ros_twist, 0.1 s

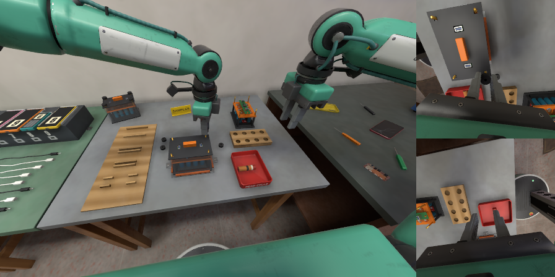R 429 -298 204, 0 0 -100, -100 0 0, 31. L 500 -57 140, 0 0 -100, 95 -33 0, 19. Base. Head -8 45. Camera 135 -14 458, 70 -10 -71, -14 -99 0

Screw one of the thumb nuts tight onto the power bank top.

right_twist: {linear: {x: 0.000, y: 0.000, z: 0.000}, angular: {x: 0.00, y: 0.00, z: 0.00}}
right_gripper: {position: 0.031}
left_twist: {linear: {x: 0.003, y: 0.006, z: -0.050}, angular: {x: 0.00, y: 0.00, z: 0.00}}
left_gripper: {position: 0.000}
cmd_vel: {linear: {x: 0.000, y: 0.000}, angular: {z: 0.00}}
head: {pan: 0.00, tilt: 0.00}
